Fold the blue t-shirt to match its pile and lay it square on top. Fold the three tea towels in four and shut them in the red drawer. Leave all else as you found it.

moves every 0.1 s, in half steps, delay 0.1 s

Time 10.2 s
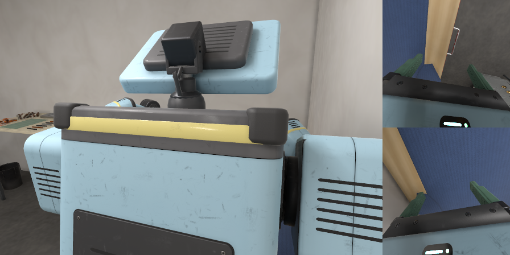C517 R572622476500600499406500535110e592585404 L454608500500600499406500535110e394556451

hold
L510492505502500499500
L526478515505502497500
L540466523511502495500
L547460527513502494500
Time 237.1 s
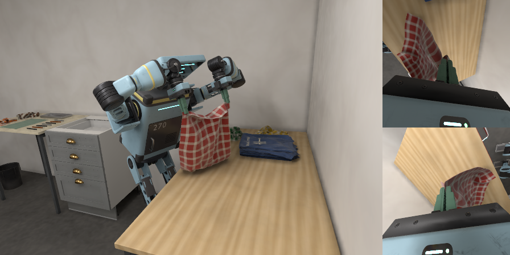C517 R492563516526593473436538567003e415536493 L546563568526593472564462433002e570540645

R531450458488502488500 L532450460487500487500
R531452458487502487500 L533452461487500487500
R532456460487500487500 L534456460488500488500
R533458459488500488500 L536458459488500488500
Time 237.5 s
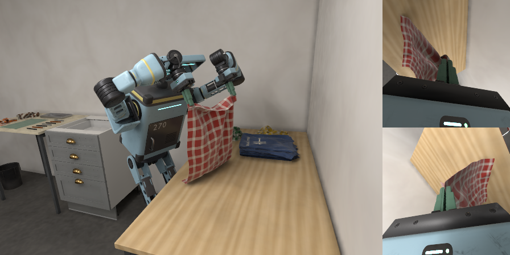C517 R498554508533588465440548564003e415534494 L553554561533588465561452436002e568537643

R534460456488500488500 L535460458487500487500
R534462456487500489500 L537462456487500487500
R534464456487500489500 L537462456488500488500
R536466455487500487500 L538464458488500488500e491488489
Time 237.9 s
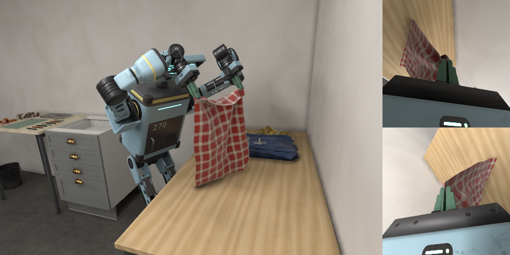C517 R506544497540581457444559558003e418532496 L561544550541581457555441441002e566534637

R537466454487500487500 L539466457488500488500
R537466454488500488500 L541468456488500488500
R539468453488500488500 L543468455485500488500
R540470450488500488500 L542470453485500488500
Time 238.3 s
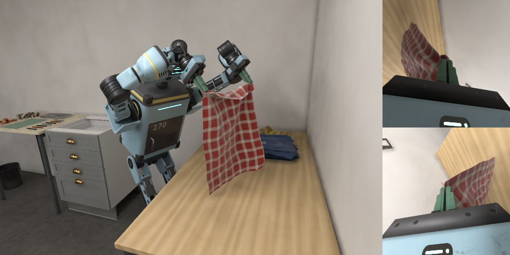C517 R514538488546574451449567554003e421532497 L569538541546574451551433446002e564533634

R540470450488500488500 L542470453488500488500
R541470452487500487500 L544470452488500488500
R541472449485500488500 L546472453487500487500
R544474450487500489500 L546476453487500487500e489496478
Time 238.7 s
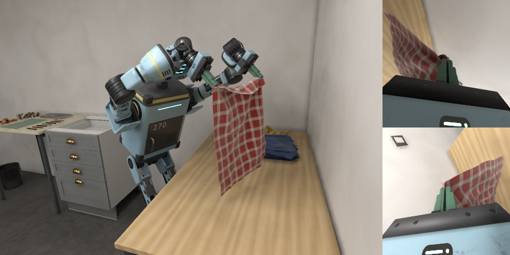C517 R523531477553565445455576547003e426532498 L579531530552565445544424453002e562533628

R544476450488500488500 L545476451488500488500
R544478450487500487500 L547476450487500489500
R545480447487500487500 L549480449488500488500
R541482449488500488500 L546482453488500488500
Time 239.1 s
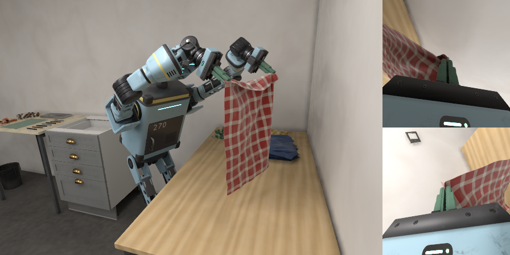C517 R533526465557555439462584540003e432533500 L589526519557555439538417460002e559532622

R526488470493500493500 L527488472490500492500
hold
L498498501
hold
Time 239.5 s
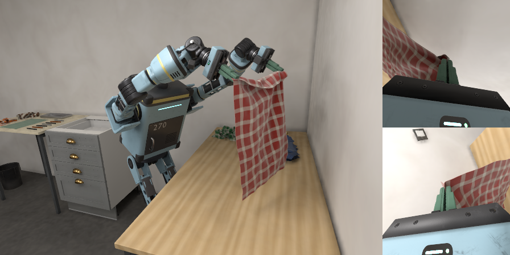C517 R537525460560550437466587536003e437534502 L594524514560549437534413464002e558534617

hold
hold
hold
hold
